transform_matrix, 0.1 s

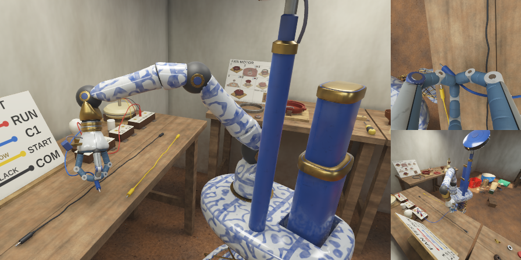R 314 476 77, -34 20 -92, 91 -18 -38, 2, tips 0 -9 130, 8 2 133, -9 3 133. Base. Camera -370 763 542, 64 -66 -39, -71 -70 3
matrix: 0.239 0.908 -0.344 0.314 0.964 -0.179 0.197 0.476 0.117 -0.379 -0.918 0.077; gripper: 0.002; thumb: 0.000 -0.009 0.130; index: 0.008 0.002 0.133; middle: -0.009 0.003 0.133
base: 0.000 0.000 0.000

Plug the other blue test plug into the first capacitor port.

matrix: 0.132 0.969 -0.209 0.350 0.979 -0.095 0.178 0.442 0.153 -0.229 -0.962 0.102; gripper: 0.000; thumb: 0.000 -0.005 0.128; index: -0.004 -0.003 0.124; middle: 0.004 -0.002 0.124
